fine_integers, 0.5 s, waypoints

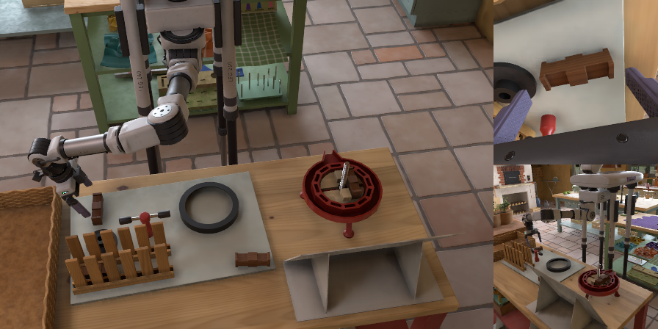R 552 -343 88, 1 35 -94, -100 2 0, 110. Base. Camera 1698 -50 1439, -66 11 -74, 16 99 0
55151,-34272,8807,-20047,20474,3526,11000,0,0,0

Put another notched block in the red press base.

55077,-33184,4795,-20047,20603,3419,11000,-7,-2,1
